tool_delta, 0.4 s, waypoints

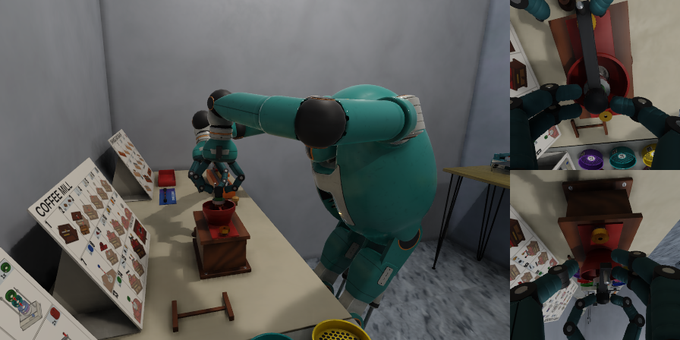R -131 266 862, 17 79 -59, 96 1 28, 38, tips 0 -28 145, 12 27 146, -12 27 147. L -95 253 769, -5 100 -1, 100 5 4, 29, tips 0 24 129, 12 -21 131, -12 -21 131. Base. Camera 442, 0 24 97, 100 -2 0

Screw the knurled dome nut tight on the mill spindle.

R500500500t500501500i500500500m500500500 L499500500500495399502t500500501i500498499m500498500 B500500500
